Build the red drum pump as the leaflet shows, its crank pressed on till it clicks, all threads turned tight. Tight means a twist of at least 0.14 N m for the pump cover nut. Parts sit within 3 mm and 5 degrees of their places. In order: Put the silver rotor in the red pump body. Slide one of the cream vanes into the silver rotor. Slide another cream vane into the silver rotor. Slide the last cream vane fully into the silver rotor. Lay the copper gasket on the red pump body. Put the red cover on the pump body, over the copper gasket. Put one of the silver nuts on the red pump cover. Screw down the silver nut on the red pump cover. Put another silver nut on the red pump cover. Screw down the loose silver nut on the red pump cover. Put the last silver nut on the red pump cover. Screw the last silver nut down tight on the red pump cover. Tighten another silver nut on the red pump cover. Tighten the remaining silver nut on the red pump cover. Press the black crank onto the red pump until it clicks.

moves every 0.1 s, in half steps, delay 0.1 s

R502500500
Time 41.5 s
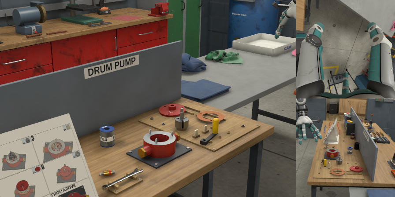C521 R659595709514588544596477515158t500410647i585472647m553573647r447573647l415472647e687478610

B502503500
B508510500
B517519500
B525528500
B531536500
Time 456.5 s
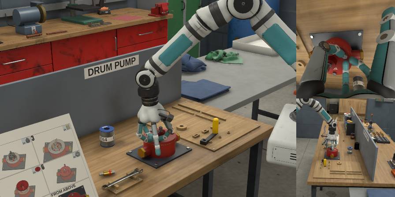C521 R506675607512599503404510524018t500482633i611464631m510514632r490514633l395466636e574547585

Rm501501500r499501500
R504488502500500502500
R506480500502500506500t500499500
R506476500502500508500
R506476500502500510500
R506482500502500508500
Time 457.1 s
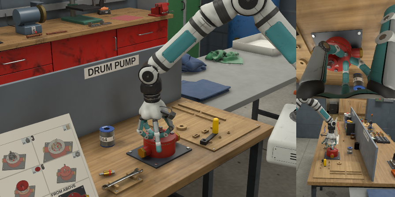C521 R506671607507600505403506524020t500482632i613463629m511515632r489515633l395466636e577544584

R504488500502500506500
R502492500
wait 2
Rl493497493
Rt500492507i496501503m505507507r495507507l496498497
Rt500473515i488504509m518525516r482525516l505501503
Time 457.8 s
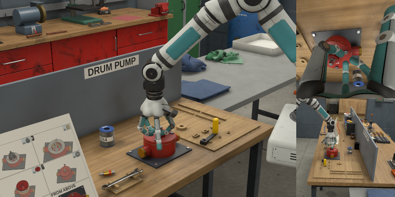C521 R506669607504600506403502524021t500482632i613463629m511515632r489515633l394466636e580541584

Rt500447516i479507514m532545516r467545516l516505510
Rt500441508i478507514m534547508r466547508l521507512
Rt500456500i483505509m527537499r473537498
Rt500476496
Rt500491497
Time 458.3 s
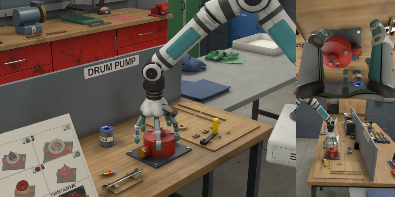C521 R506669607504600506403502524144t500419649i590471645m547564649r453564650l411471645e580541584

Rr498503499
hold
R508492504500504504500t500505500i498501500m499499499r501498500l502501500
R528464515502528516500t500511500i495502500m497496500r504495500l505502500
R552434527504554528500t500512500i492503500m495494500r505493500l508503500
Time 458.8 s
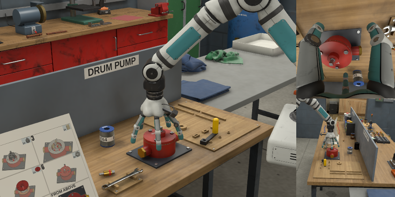C521 R507669607503600506403501525158t500411647i585472647m553572647r447573647l415472647e581541583

R573432537503572534500t500510500i491503500m494492500r506492500l509503500
R583452543499584536500t500507500i490503500m494491500r506492500l510503500
R585474546493592530500t500505500i490503500m494491500r506491500l510503500
R585488546486594522500t500504500i489504500m494492500r507491500l510503500
R583502547482594512500t500504500i489504500m494492500r507491500l510503500
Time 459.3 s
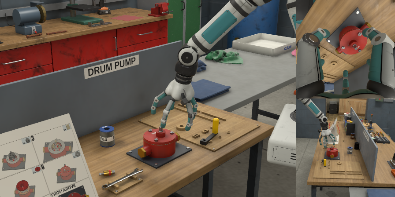C521 R525655617480597513446478581133t500427647i571477647m544560647r456560647l428477647e609527580

R583514547478594502500t500505500i489504500m494492500r507491500l510503500
R579532547476590492500t500506500i489503500m494491500r507491500l510503500
R573546545476584484500t500507500i489503500m494491500r507490500l510504500
R559556537478570482500t500508500i489504500m493491500r507490500l511504500
R544560527484552484500t500509500i489504500m493491500r507490500l511504500
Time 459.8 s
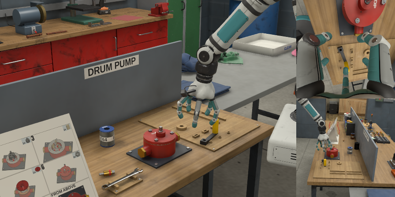C521 R547661629490599508530496595106t500435647i555482647m535548647r466547647l443481647e612526584

R528548515492530488500t500509500i489504500m493491500r507490500l511503500
R514532506496514494500t500508500i488504500m493491500r507490500l511503500
R506514502498506498500t500509500i488504500m493490500r507490500l511504500
Rt500510500i488504500m493490500r507490500l512504500
Rt500511500i489504500m493490500r507490500l512504500
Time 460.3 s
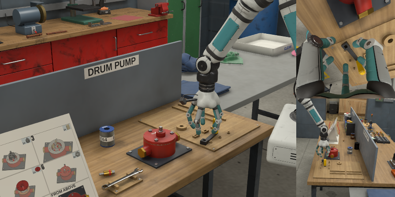C521 R554673633500600500555501584075t500448647i539488647m525535647r476533647l459487647e604531593

Rt500511500i495502500r503495500l511503500
Rt500511500i495501500m496495500r503496500l506502500
Rt500511500m497496500l504501500
Rt500504499i497501499m498497499r502498499l503501499
Rt500511495i483506492m489485492r510486492l517506492
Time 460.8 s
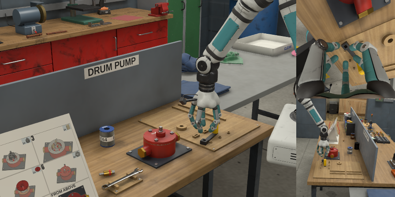C521 R554673633500600500555500584048t500465647i528491647m518525647r483524647l472491647e604531593

Rt500503500i499500500m499499500r500500499l501500500
Rt500502501i503499501r498502501l497499501
Rt500500502
Rt500501501
hold
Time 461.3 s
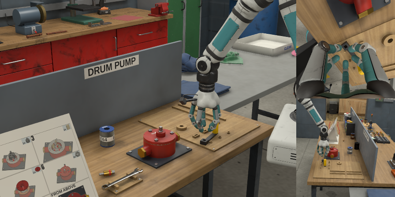C521 R554673633500600500555500584039t500470646i526492646m516522647r484522646l474492646e604531593

R506506508504500498500
R516518522510500494500
R520528528512500492500
R518534524510500494500
R512536516508500496500
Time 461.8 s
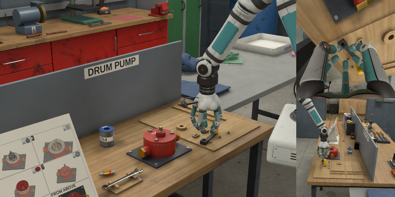C521 R557677637504600505555494584040t500471647i527491646m516522647r483523646l473491647e602532595

R508532508
R504524502
R502512500
R502504498
hold
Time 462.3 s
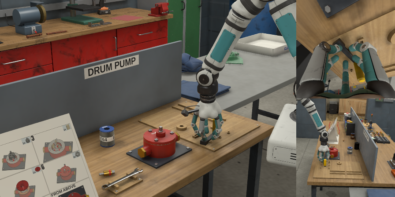C521 R558684639506599509554490583040t500472647i527491646m516523647r483523646l473491647e597536599

hold
hold
R498500508
R494500514t500498500
R490500518
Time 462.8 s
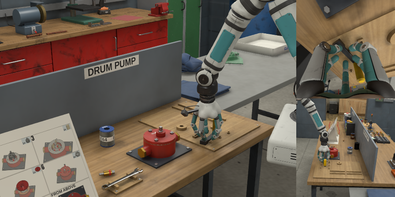C521 R558684640506599508554490583040t500472646i527491646m516523647r483523646l473491647e597536600

R490500518
R492500516
R492496514t500500501
R494490508500502502500
R496484496498506504500
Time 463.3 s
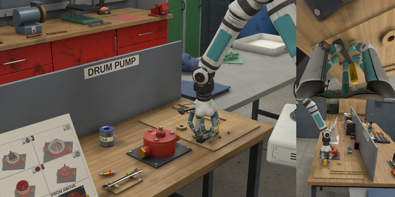C521 R555684644506600508555490583041t500471647i527491646m516523647r483523646l473491647e596537601

R492476480494516506500
R487474470490524508500
R488478474490522506500
R492484480492514504500
R496490490496508504500
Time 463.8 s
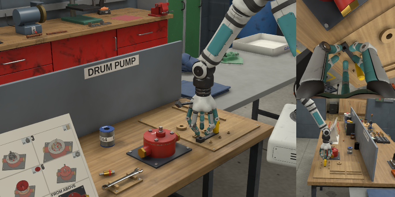C521 R552678638501600501568498574041t500471647i527491646m516523647r483523646l473491647e599535598

hold
hold
hold
R500524500500502500500
R498546500500506500500
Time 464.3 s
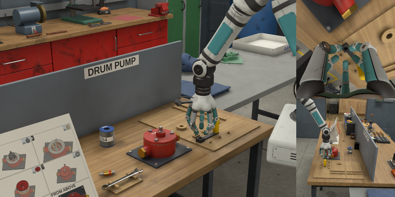C521 R551678638500600500569500572041t500471647i527491646m516523647r483523646l473491647e599534598

R498544500
R500530500
R502518500
R502508500
R502502500
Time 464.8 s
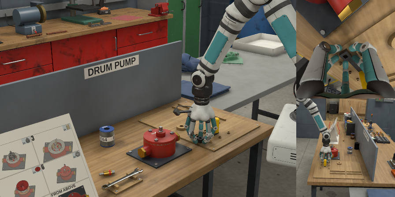C521 R551688638500600500571500570041t500471647i527491646m516523647r483523646l473491647e593539603

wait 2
Rt500505499i497501500m497496499r502498500l503501500
Rt500506499i496501500m497495499r503497500l505502500
Rt500506500m497495500
Rt500505500i496501500m500501500r500501500l505502500
Rt500504500i496501500l505501500
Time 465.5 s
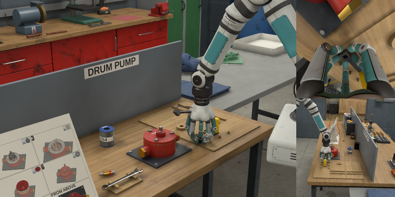C521 R551688638500600500571500570034t500476646i524492646m515520647r484521647l477493647e593539603

Rt500505500i496502500l505501500
Rt500500499i496502500m500501500l505501500
Rt500499500i496502500l500500499
Rt500501499i499500499m498499499r501499499l502500499
Rt500517492i479506487m486481488r513482489l522507486
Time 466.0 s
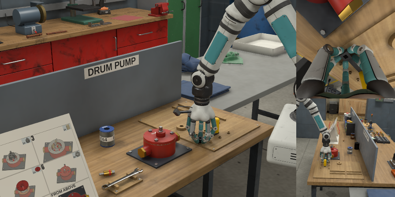C521 R551688637500600500571500570034t500479646i520494647m516521647r484522647l480494647e593539603

Rt500531480i463512468m475467470r524467471l540512468
Rt500537470i454514452m471461455r529462457l547514450
Rt500536470r528463459
Ri456512454l546511452
hold
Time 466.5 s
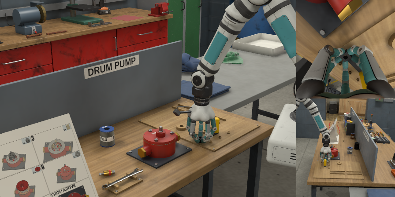C521 R551688638500600500571500570026t500483645i517496645m514518645r486518644l483497645e593539603

Rl546510452
hold
R502494500
R502484500
R502476500
R502470500
R502470500i456511455m471463456r528464459l546509452
